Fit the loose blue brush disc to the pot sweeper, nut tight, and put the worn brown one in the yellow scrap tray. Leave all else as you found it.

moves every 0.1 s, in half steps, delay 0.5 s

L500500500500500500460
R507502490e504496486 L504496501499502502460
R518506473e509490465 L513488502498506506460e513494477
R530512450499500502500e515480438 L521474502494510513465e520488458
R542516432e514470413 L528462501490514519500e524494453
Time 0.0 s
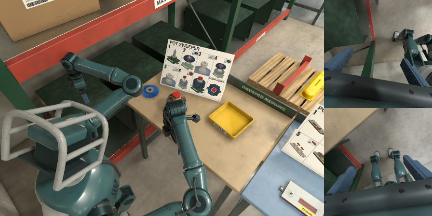C551 R508702367501600500543500410110e523674297 L395707438500600500543500410110e465668415

R549518422e509466403 L527450499487516523500
R554520418e506480403 L523442494485516526500
R554520418e506504408 L518436488482516527500
R554520418e504518414 L512434482478516526500
R554522418e500522416 L507430476476514525500
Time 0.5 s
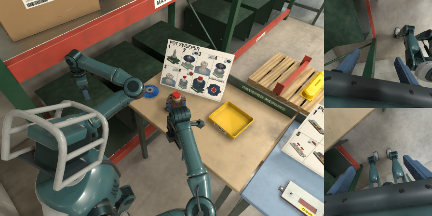C551 R514704357500600500543500410110e526670285 L399702438491600496536500407070e468667407

R552522417500500500500 L501426472476512525500
R551520419 L499424466475510524500
R552518421 L496422462472506525500
R545516436 L498420460470504523500
R530512455 L498418456471502522500
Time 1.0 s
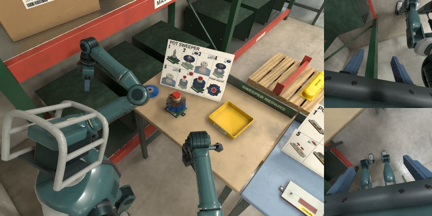C551 R529710335500600500543500410110e527671260 L403685434466592482523490403062e472668400

R516506475 L500420452470498521500
R507502490 L504420450468496520500
L511422450469492518500
L517424449469490518500
L524428449467486517500
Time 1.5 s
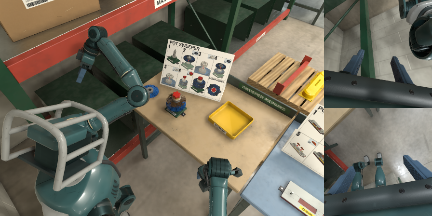C551 R541714317500600500543500410110e524676244 L403663424446576463521470407062e472665398

L533432450468484515500e501508506
L541440453471480512500e501536534
L553448456472476513500e499558557
L565458464473474511500e491570568
L577468467476472511500e485570567
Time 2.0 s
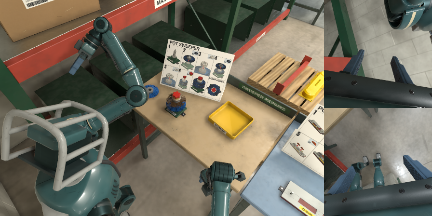C551 R542715315500600500543500410110e524677243 L406642410439552440534449421062e472663396

L589480474480468508500e478568567
L600492482483466508500e472568561
Re498498499 L599504491487468506500e467560557
L589512499492472504500e467550550
L567512503495478504500e472536539
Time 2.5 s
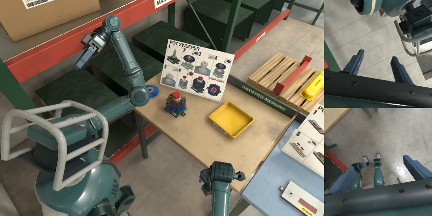C551 R542715315500600500543500410110e524677243 L422629399451528418555437445062e470677409

L543514504498486503500e477526528
L525508502e487510516
L509502501500498500500
L500500500
hold
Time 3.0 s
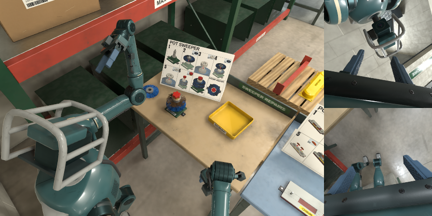C551 R542715315500600500543500410110e524676243 L446629396472517405569435468062e463691423

hold
L501500498
L506498494
L516498487502498501500
L527496477504496501500e500496500
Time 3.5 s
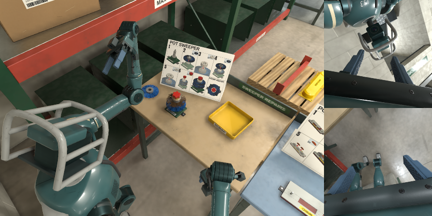C551 R542715315500600500543500410110e524676243 L449630397475517405570436470062e461692425

L538496468507496500500e500494500
L548498460509496501500e504494498
Re500500500 L559504450511494502500e503490495
L569510442512492500500e506488494
L578516436516492498500e505488492
L584528431518492498500e503488495
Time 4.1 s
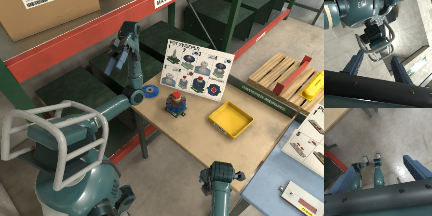C551 R542715315500600500543500410110e524676243 L453630393477519405571436470062e461691424

L591542428523490498500e504486493
L596552431525488495500e505486492
L598568435529490493500e507486490
L599584441533490493500e505482492
L597598451536490493500e505484492
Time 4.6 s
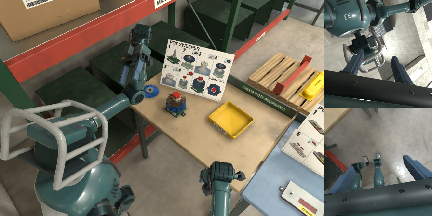C551 R542715315500600500543500410110e524676243 L471632378482530407573440466062e463688422

L594608463538492489500e505486492
L588614479541496489500e503488492
L581620493543498490500e502486494
L573622510544500488500e504488493
L566620524545502489500e502490494
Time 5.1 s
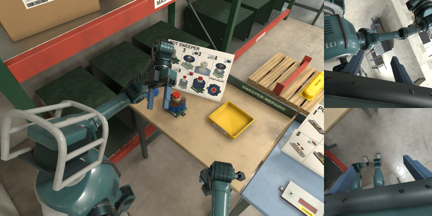C551 R542715315500600500543500410110e524676243 L497650360491555417573447457062e465684420

L557614537546504492500e503490492
L546604547543506493500e503488495
L537594553542508494500e499488497
L531582559538508496500e499490497
L525570557534508499500e501492496
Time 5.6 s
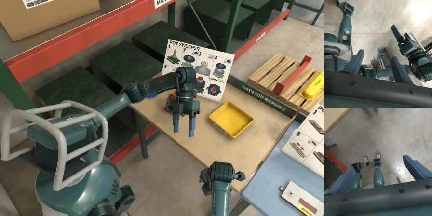C551 R542715315500600500543500410110e524676243 L519682358499583444569460440062e466681417

L519556555532508499500e499492497
L513544549527508499500e498494499
L509534542522506500500e501498498
L505526532516504501500e501498498
L504516519510502499500
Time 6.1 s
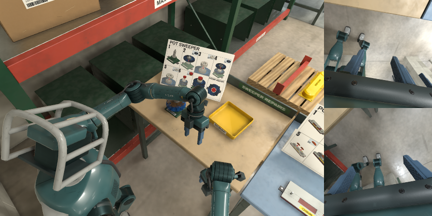C551 R542714315500600500543500410110e524676243 L530708371501598479563483424062e467678416

L502506508
L501500503
hold
hold
hold
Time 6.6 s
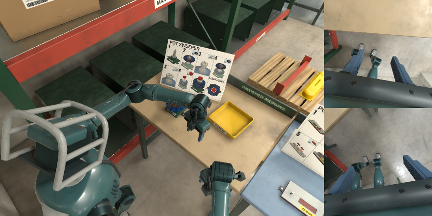C551 R542715315500600500543500410110e524676243 L533718383500600499558499419062e467677416

B502499503
B506497512
B512493525
B518490537
B524487547
B529485557
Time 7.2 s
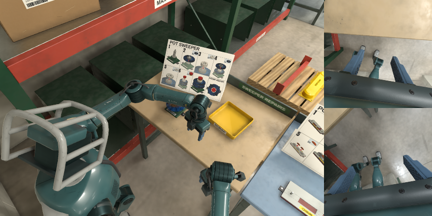C551 R542714316500600500543500410110e524676243 L533718383501600500559500419062e467677416

B533483565
B536481571
B538481575
B539481577
B539481577
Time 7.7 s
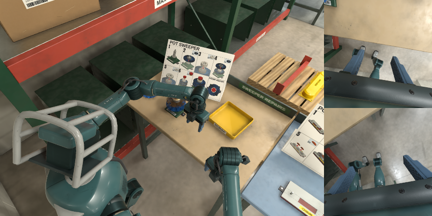C551 R553714334500600500556500417110e546676260 L534718400501600500570500428062e463677422

B538481575
B536481572
B532483565
B529485557
B524487548
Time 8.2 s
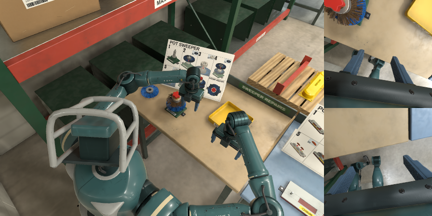C551 R566715373500600500577500436110e579676299 L529718430501600500587499451062e455677432

B519490538
B513493527
B507496514
hold
hold
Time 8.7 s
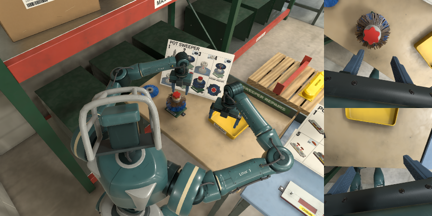C551 R568715406500600500590500456110e598676338 L519718454501600500596499472062e446677438

hold
hold
hold
hold
hold
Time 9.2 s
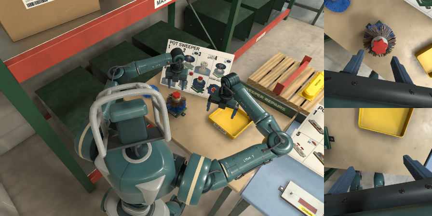C551 R567715413500600500592500460110e600676347 L516718458500600500597500477062e444677439

L502514501
L503532502500502500500
L505548503499504502500
L504556505499506502500
L504550505
L502542504
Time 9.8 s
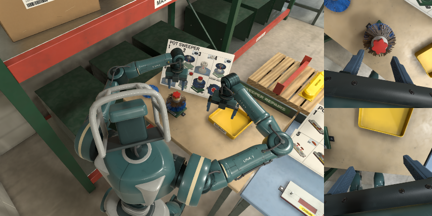C551 R567715413500600500592500460110e600676347 L516718458501600500597500477062e444678439

L502532501
L501526498
L498514499
hold
hold
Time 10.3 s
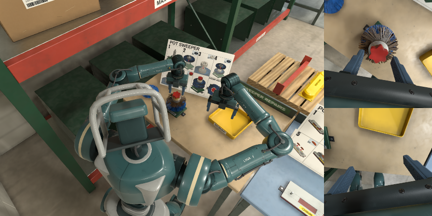C551 R567715413500600500592500460110e600676347 L517731460500600500597500474062e444684440

L502500501500500500469
hold
L500500500
hold
hold
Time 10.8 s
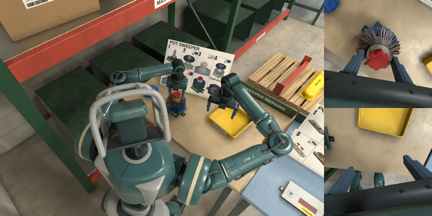C551 R567715413500600500592500460110e600676347 L517735459500600500597500474062e444686440

hold
hold
hold
L500500500500488500500
L500500500500474500500
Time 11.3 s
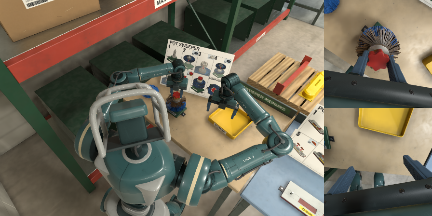C551 R567715413500600500592500460110e600676347 L517735459500600500597500474042e444686440

L500500500502446501500
L500500500502422501500
L500500500502406501500
L501500498502400501500
L503500499502398501500
L503500499502398501500
L503500499502398501500
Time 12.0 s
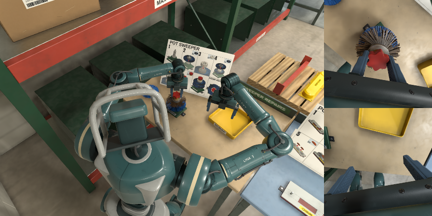C551 R567715413500600500592500460110e600676347 L517735459500600500600500503042e444686440

L503500499501396503500
L504500501501396503500
L504500501501398503500
L503500502501398503500
L503500502502396501500
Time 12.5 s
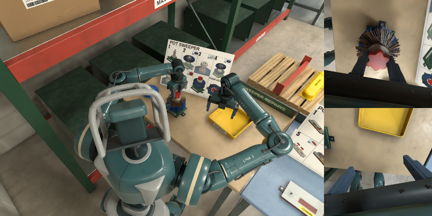C551 R567714413500600500592500460110e600676347 L516735459501600500557500582042e443685440

L505500503502396501500
L505500503502398501500
L504500505502398501500
L504500505502396501500
L504500505501396503500
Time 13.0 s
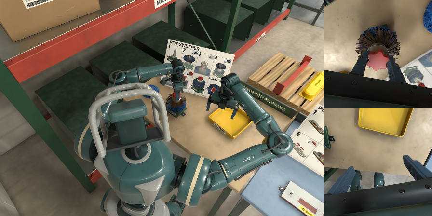C551 R567714413500600500592500460110e600676347 L516735459500600500466500594042e444685440

L501500506501396503500
L501500506501398503500e504490498
L501500506501398503500
L501500506501396503500
L501500506501396503500
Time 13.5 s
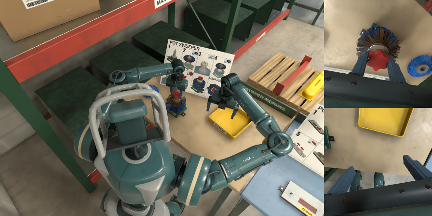C551 R567714413500600500592500460110e600676347 L517735459501600500403501526042e444685440

L499498504501396503500
L499498504501400503500
L499498504501416503500
L498500503499438502500
L498500503499466502500
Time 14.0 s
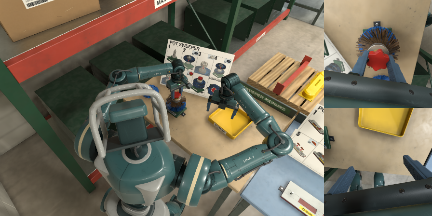C551 R567714413500600500592500460110e600676347 L517735459501600500423501436042e443683440

L498500503499488502500
hold
hold
L499500502499504502514
L499500502499512502513
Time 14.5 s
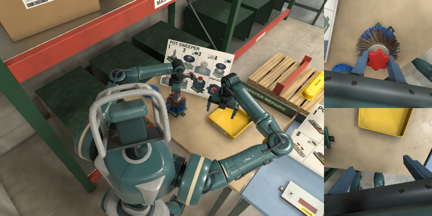C551 R567714413500600500592500460110e600676347 L517735459501600500487501401042e443682440

L500500500499540502500
L499498497499568502500
L499498497500588500500
L500500500500600500500
L500502500500604500500
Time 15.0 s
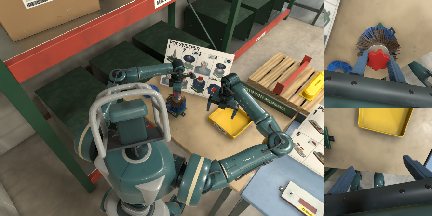C551 R567715413500600500592500460110e600676347 L517735459501600500487501401050e444682440

L500502500500606500500
L500500500500606500500
L500500500500604500500
L500500500500604500500
L500500500500606500500
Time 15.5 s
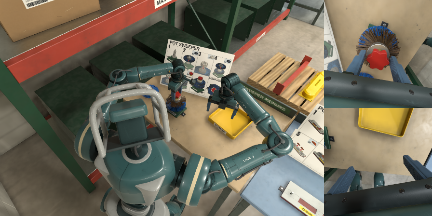C551 R567715413500600500592500460110e600676347 L517735459500600500424500434055e444683440

L500500500500606500500
L500500500498604499500
L500500500498604499500
L500500500500604500500
L500500500500606500500
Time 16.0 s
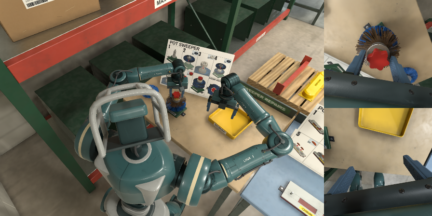C551 R567715413500600500592500460110e600676347 L517735459500600500404500526055e444684440

L500500500500606500500
L500500500500606500500
L500500500500604500500
L500500500498604499500
L500500500498602499500
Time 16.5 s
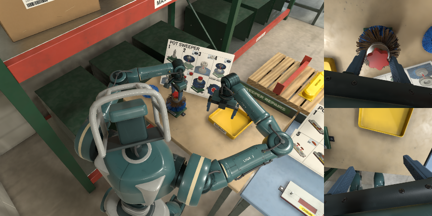C551 R567715413500600500592500460110e600676347 L517735459500600500468500595055e444685440

L500500500500590500500
L500500500500572500500
L500500500500546500500
L500500500500526500478
L500500500500512500500
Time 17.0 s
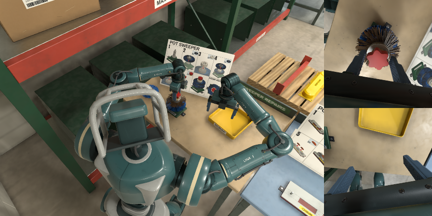C551 R567715413500600500592500460110e600676347 L517735459500600500561500579055e444686440

hold
L500500500500490500500
L500500500500474500500
L500500500500448500500
L500500500500422500500
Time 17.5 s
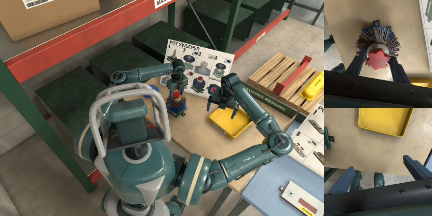C551 R567715413500600500592500460110e600676347 L517735459500600500591500541049e444686440

L500500500500404500500
L500500500500398500500
L500500500502396501500
L500500500502396501500
L500500500502394501500
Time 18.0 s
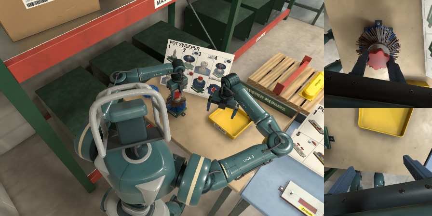C551 R567715413500600500592500460110e600676347 L517735459500600500576500565042e444686440

L500500500502394501500e498490499
L500500500501394503500
L500500500501394503500
L500500500501396503500
L501500498501396503500
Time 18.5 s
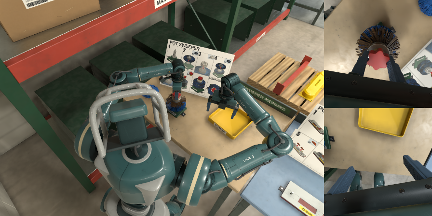C551 R567715413500600500592500460110e600676347 L517735459501600500492500600042e444685440

L501500498501394503500
L501500498501394503500
L501500498501394503500
L501500498499394502500
L501500498499394502500
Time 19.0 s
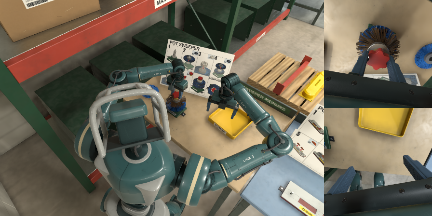C551 R567715413500600500592500460110e600676347 L517735459501600500412501548042e444684440

L501500498499396502500
L501500498499396502500
L503500499499398502500
L503500499499414502500
L503500499499436502500
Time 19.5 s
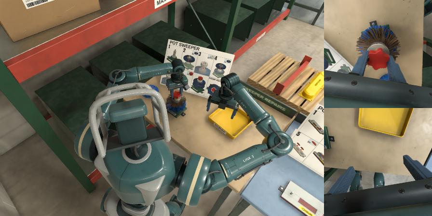C551 R567714413500600500592500460110e600676347 L517735459501600500411501454042e443683440

L503500499497466501500
hold
hold
L500500500500500500500
hold
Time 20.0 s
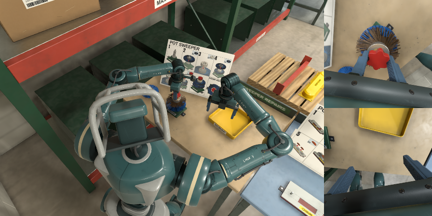C551 R567714413500600500592500460110e600676347 L517735459500600501479501402042e444682440

hold
hold
L503500499500504500514
L503500499497512501513
L500500500497540501500
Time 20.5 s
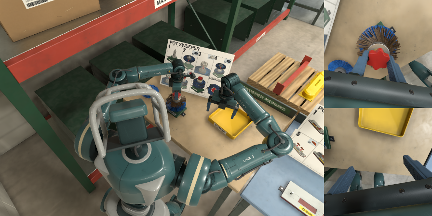C551 R567715413500600500592500460110e600676347 L517735459500600501489501401042e443682440

L500500500500568500500
L500500500500588500500
L500500500500598500500
L500500500500604500500
L500500500500606500500
L500500500498606499500
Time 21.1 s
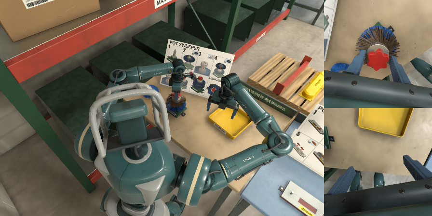C551 R567715413500600500592500460110e600676347 L517735459500600500468500405055e444683440

L500500500498604499500
L499500502500604500500
L499500502500604500500
L500500500500606500500
L500502500500606500500
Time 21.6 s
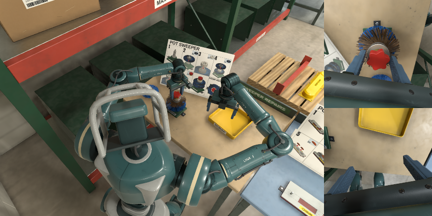C551 R567715413500600500592500460110e600676347 L517735459500600500405500469055e444684440

L500500500498604499500
L500500500498604499500
L500500500498604499500
L500500500500606500500
L500500500501606498500
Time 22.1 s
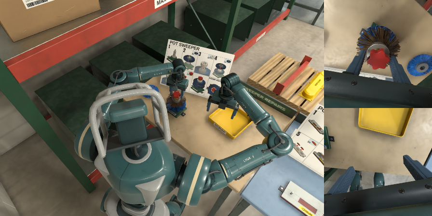C551 R567715413500600500592500460110e600676347 L517735459499600500421499562055e444684440

L501500498498606499500
L500500500498604499500
L500500500500602500500
L500500500500588500500
L500500500500570500500
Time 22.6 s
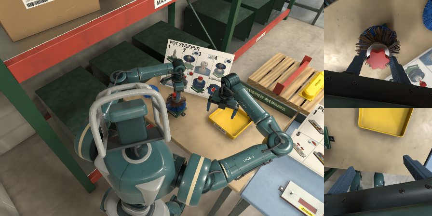C551 R567715413500600500592500460110e600676347 L517735459500600500507500600055e444685440

L500502500500548500500
L500500500500528500478
L500500500500512500500
hold
L500500500500490500500
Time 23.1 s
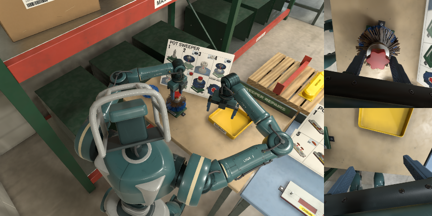C551 R567715413500600500592500460110e600676347 L517735459500600500582500557055e444686440

L500500500500474500500
L500500500500446500500
L500500500500422500500
L500500500500406500500
L500500500500398500500
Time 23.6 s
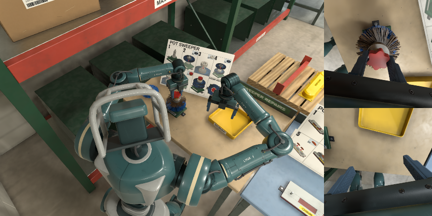C551 R567714413500600500592500460110e600676347 L517735459500600500591500541042e444686440

L500500500500396500500
L500500500502394501500
L500500500502394501500
L500500500502394501500
L500500500502394501500
